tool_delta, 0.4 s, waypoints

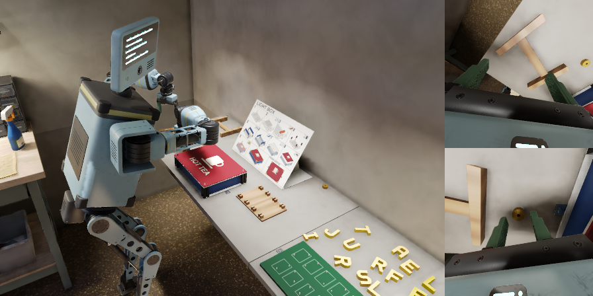R -198 946 1587, 0 100 0, 73 0 -69, 43. L -307 836 1779, 0 100 1, 87 0 -49, 108. Base. Camera 1842, 0 51 86, 100 -1 0

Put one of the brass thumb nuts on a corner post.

R501500522501499500500 B500500500
